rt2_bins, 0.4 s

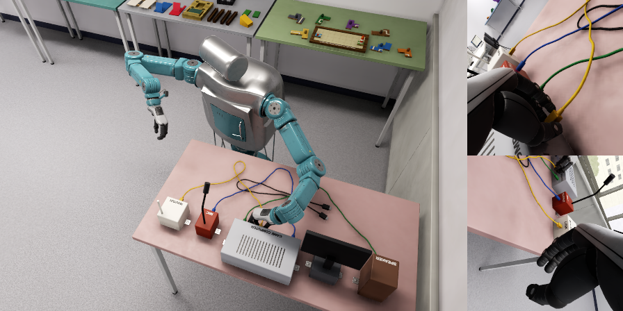R 446 -191 133, 32 -11 -94, 34 94 0, 30, tips 15 24 124, 21 69 126, 5 69 125. L 539 432 50, 11 1 -99, -15 99 -1, 14, tips 18 -33 124, 23 -63 125, 4 -61 125. Base. Camera 1117 725 1286, -51 -37 -77, -58 82 -1

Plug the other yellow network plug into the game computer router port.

0 128 128 128 128 128 128 177 128 128 128 128 128 128 128 128 128 126 128 129 128 128 128 192 127 131 129 127 127 129 127 124 128 128 128 128
